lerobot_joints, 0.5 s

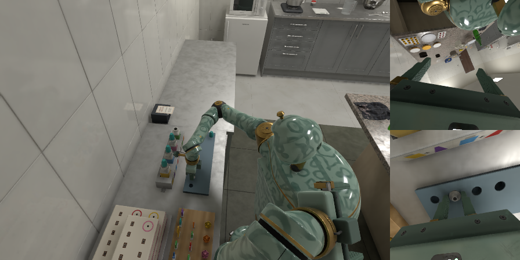R joints 85 63 -85 122 -134 103 42, 421 -273 853, 0 0 -100, -25 -97 0, 29. L joints 118 4 9 83 -132 -144 32, 183 264 1436, -84 -25 -48, -5 -84 54, 110. Torso joints 258. Base. Camera 483 421 1846, -8 -72 -69, -99 11 0
{"right_j1.pos": 84.7, "right_j2.pos": 62.8, "right_j3.pos": -85.5, "right_j4.pos": 122.3, "right_j5.pos": -134.0, "right_j6.pos": 103.1, "right_j7.pos": 41.9, "right_grip.pos": 26, "left_j1.pos": 117.6, "left_j2.pos": 4.5, "left_j3.pos": 8.5, "left_j4.pos": 83.2, "left_j5.pos": -131.7, "left_j6.pos": -144.3, "left_j7.pos": 31.7, "left_grip.pos": 100, "t1.pos": 257.6, "forward.pos": 0.0, "left.pos": 0.0, "turn_left.pos": 0.0}

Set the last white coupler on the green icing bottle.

{"right_j1.pos": 86.6, "right_j2.pos": 63.2, "right_j3.pos": -84.7, "right_j4.pos": 122.9, "right_j5.pos": -132.9, "right_j6.pos": 105.3, "right_j7.pos": 40.8, "right_grip.pos": 8, "left_j1.pos": 117.6, "left_j2.pos": 4.5, "left_j3.pos": 8.6, "left_j4.pos": 83.3, "left_j5.pos": -131.7, "left_j6.pos": -144.3, "left_j7.pos": 31.7, "left_grip.pos": 100, "t1.pos": 257.6, "forward.pos": 0.0, "left.pos": 0.0, "turn_left.pos": 0.0}
